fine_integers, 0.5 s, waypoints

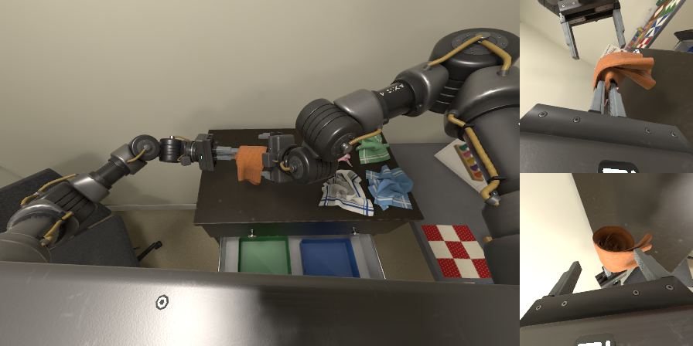R 474 6 599, 60 44 -67, -71 -8 -70, 96. L 512 94 553, -1 -100 -1, -35 1 -94, 8. Base. Camera 121 4 1051, 54 2 -84, 4 -100 0
47402,588,59874,-18465,13997,-2900,9562,51233,9393,55292,3584,-20400,20144,815,0,0,0

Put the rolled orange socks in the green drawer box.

47068,2523,59844,-18080,15998,-3464,9962,51227,9373,55303,5581,-18982,18939,496,14,0,0
